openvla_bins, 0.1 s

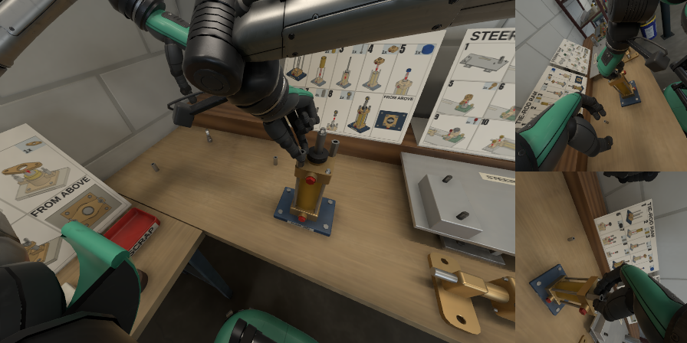R 80 -36 325, 53 71 47, 22 -65 73, 7, tips 15 36 124, 23 57 125, 7 58 125, -9 40 58, -21 40 53. L -109 -156 355, 8 70 71, -100 1 9, 40, tips 15 -20 125, 23 -74 125, 6 -75 126, -10 -41 66, -22 -39 60. Base. Head 24 36. Camera 1256, -7 -70 -71

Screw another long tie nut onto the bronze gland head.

128 128 128 129 145 146 0 128 128 128 128 128 128 128 128 128 128 128 128 128 128 128 128 128 128 128 128 128 106 128 128 128 128 128 128 128 128 128 128 128 128 128 128 128 128 128 128 128 128
